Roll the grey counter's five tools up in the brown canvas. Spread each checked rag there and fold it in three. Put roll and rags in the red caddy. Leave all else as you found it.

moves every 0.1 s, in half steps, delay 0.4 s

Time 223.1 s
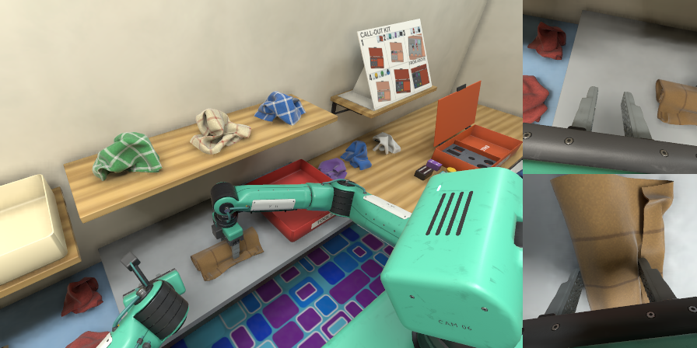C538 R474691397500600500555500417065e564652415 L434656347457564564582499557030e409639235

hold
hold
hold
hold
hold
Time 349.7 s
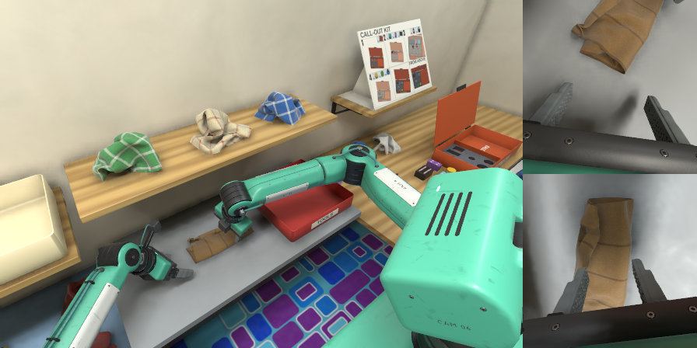C538 R474682405486596525570528435054e569626421 L439684378542579545577496436090e409648261

R497500496496510503500 L501502507504512500500
R499498497499504502500 L501500503
L500500500500502500500
R503498499500500500500 L503498499
R503498499
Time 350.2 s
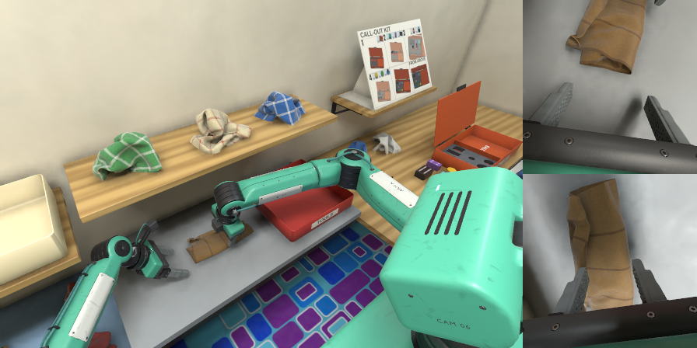C538 R471683403486596522556526422054e566627420 L437686382552576540562499421090e410650267

hold
hold
hold
hold
L504498500
hold
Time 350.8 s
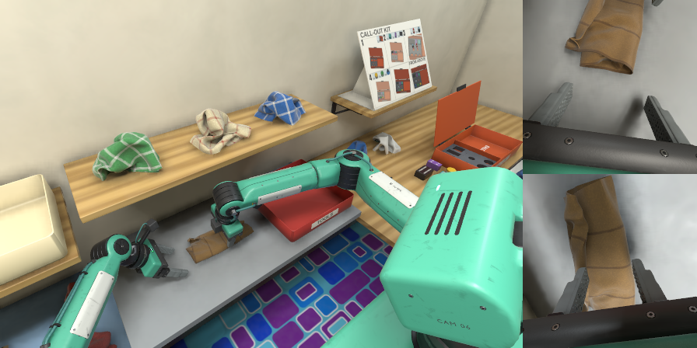C538 R470683403486597522555526420054e566628420 L437687383553575539559499419090e410650268

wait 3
R503500499498500499500
R504504500495498497500
R504506500491496495500
R504506500489496492500
R504506502487496491503
R502508501486496493500
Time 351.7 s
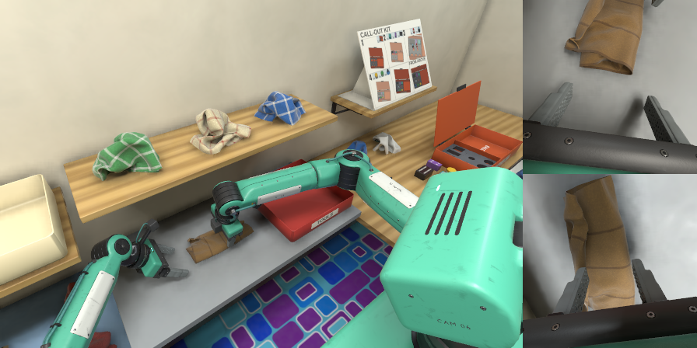C538 R470683403487597521555525420054e566628420 L437687383553575539559499420090e410650268

R504508502488496493507
R504506502490496493500
R503504504492498494509
R499504506493500496500
R498502508496500498509
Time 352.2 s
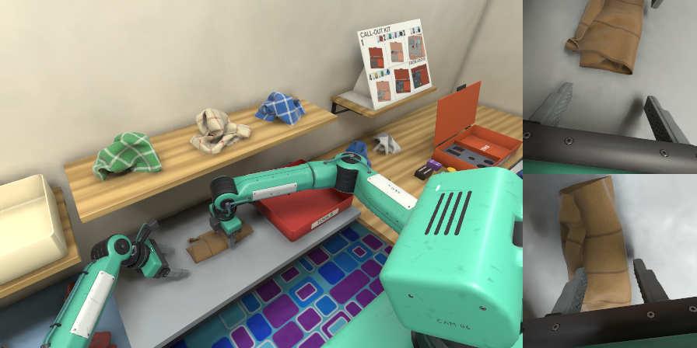C538 R471686403494600508560510421062e565630419 L437687383553575539559499420090e410650268

R498500508
R500498509500500500508
R500500509
R498502508500500500504
R499504506498500499500
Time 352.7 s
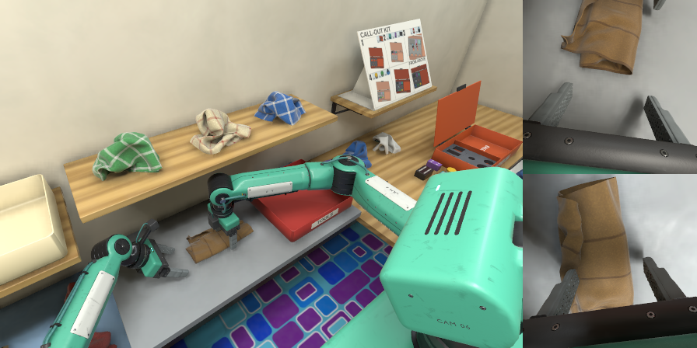C538 R470687405498600503561504421080e563631418 L437687383553575539559499420090e410650268

R500506504
R501508503498500499500
R502512501496500498500
R504514500 L502498501
R504514500496500498503
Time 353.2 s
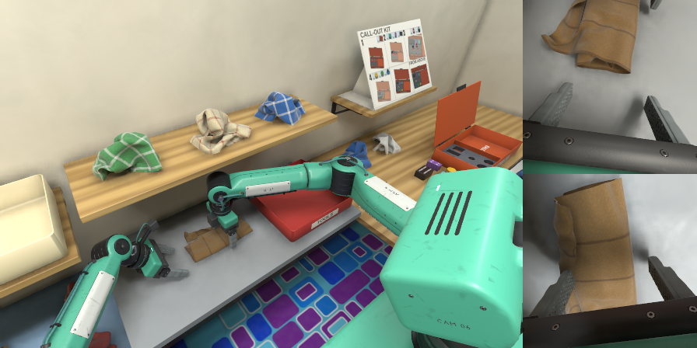C538 R469688407499600502561503421092e562632418 L437687383553575539559499420090e410650268

hold
R504500497498500499500
hold
R503498499
hold
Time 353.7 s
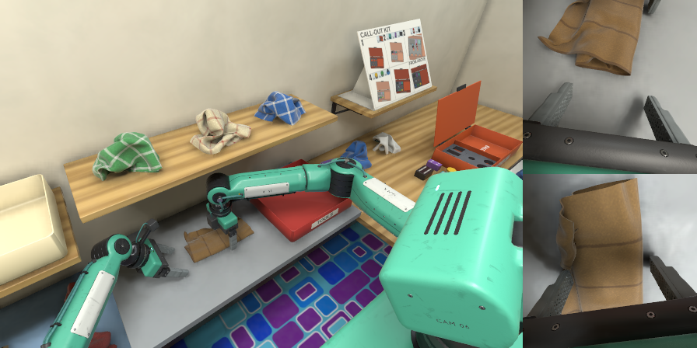C538 R469691408500600500561501421096e562633418 L437687383553575539559499420090e410650268

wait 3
R500500500502504501495
R496500500505508503500
R496500503503506504495
R498498504
R500498504500500500496
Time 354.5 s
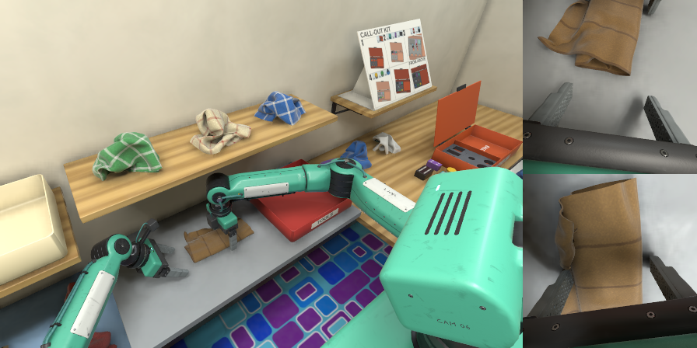C538 R469691408500600500561500421096e562633417 L437687383553575539559499420090e410650268

R501498503
R501498503502500501495
R500498504
R500498504500500500495
R499498502
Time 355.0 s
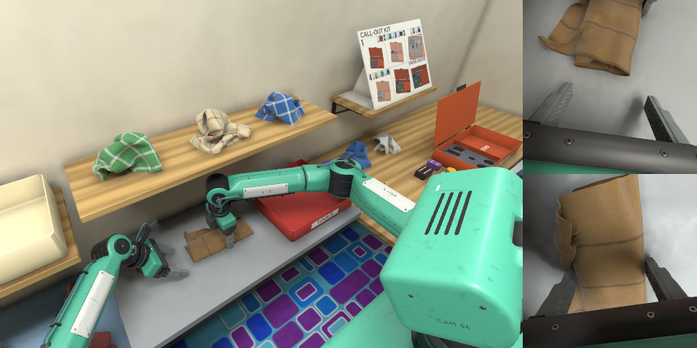C538 R468691408499600502558502419083e561633417 L437687383553575539559499420090e410650268

R499498502500500500495
R499498502
R501498503500500500495
R501498503
R501498503500500500497
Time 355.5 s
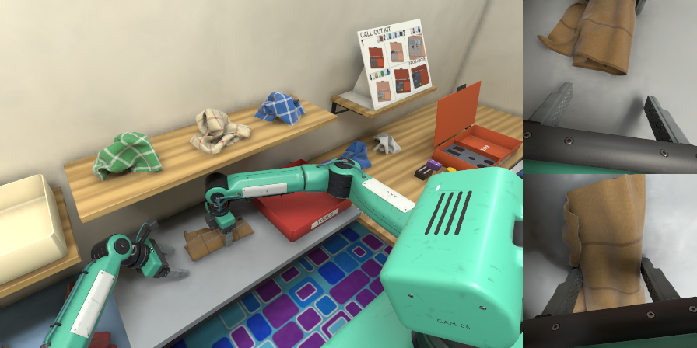C538 R467691409499600502558503419073e560633417 L437687383553575539559499420090e410650268

hold
hold
hold
hold
hold
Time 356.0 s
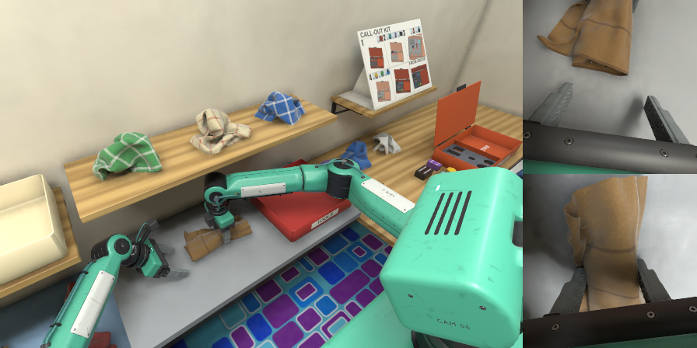C538 R466691410499600502558502419060e560633416 L437687383553575539559499420090e410650268

R501498503499500502496
R500498504
R501498503502502501496
R500498500
R500498500500500500496
R501498503
R502498501499500502497
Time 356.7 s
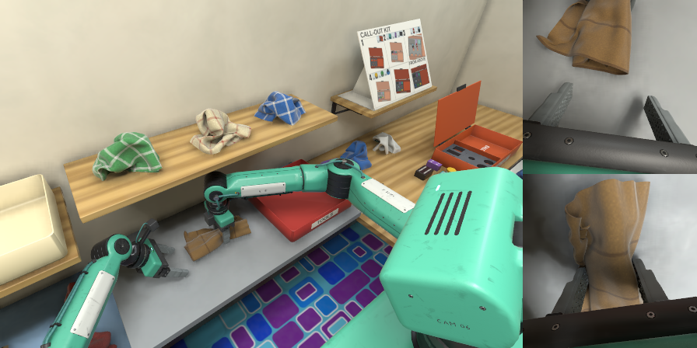C538 R466691411498600502558503419052e560633416 L437687383553575539559499420090e410650268

hold
hold
hold
hold
hold
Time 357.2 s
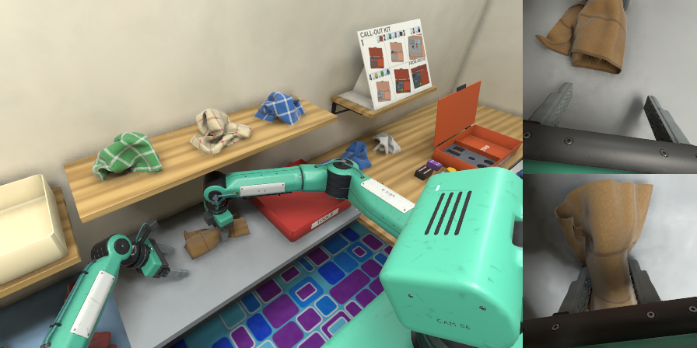C538 R465691411498600502558503418046e560633416 L437687383553575539559499420090e410650268

R503498499500500500493
hold
R503498499500500500493
hold
R504498500500500500493
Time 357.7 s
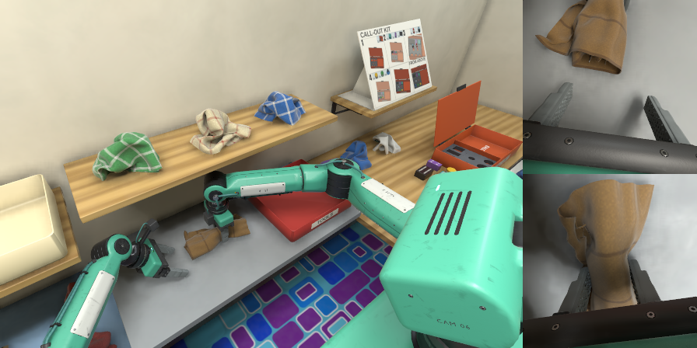C538 R465691411498600502558503418046e560633416 L437687383553575539559499420090e410650268

hold
hold
hold
hold
hold
